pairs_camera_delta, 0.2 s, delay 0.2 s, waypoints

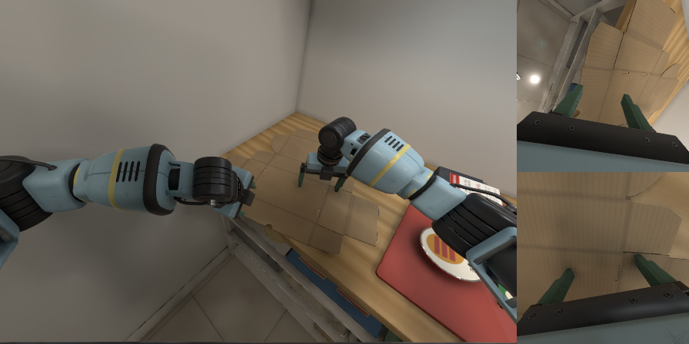R 202 45 634, 0 68 73, 98 13 -13, 110. L -34 77 535, 23 30 93, 38 -90 19, 70. Base. Head 0 45. Camera 494, 0 -71 -71

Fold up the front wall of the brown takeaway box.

R: position x=+2 y=+16 z=+13 rotation rx=-1.5 ry=-0.1 rz=+0.6 grip=+1 | L: position x=+4 y=+28 z=+42 | base forward=+0 left=+0 turn_left=+0.0 | head pan=-0.5 tilt=+0.0
